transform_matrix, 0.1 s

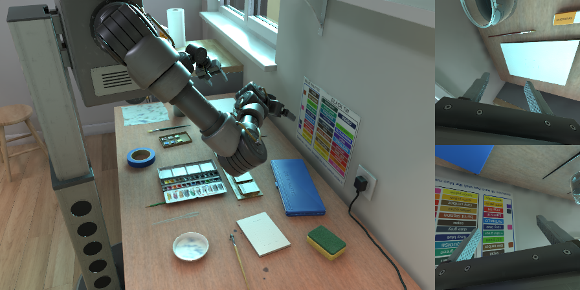R 621 -84 206, 77 23 -60, -38 92 -14, 110. L 590 372 184, 59 19 -79, -71 59 -39, 70. Base. Camera -81 -1005 786, 37 76 -53, 90 -44 0
right matrix: -0.521 -0.378 0.765 0.621 -0.332 0.916 0.226 -0.084 -0.786 -0.136 -0.603 0.206; gripper: 0.110
left matrix: -0.388 -0.709 0.588 0.590 -0.787 0.588 0.189 0.372 -0.480 -0.389 -0.786 0.184; gripper: 0.070
base: 0.000 0.000 0.000

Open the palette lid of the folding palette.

right matrix: -0.521 -0.379 0.765 0.621 -0.331 0.916 0.228 -0.085 -0.787 -0.134 -0.602 0.206
left matrix: -0.388 -0.710 0.587 0.591 -0.786 0.588 0.192 0.369 -0.481 -0.387 -0.786 0.184
base: 0.000 0.000 -0.096
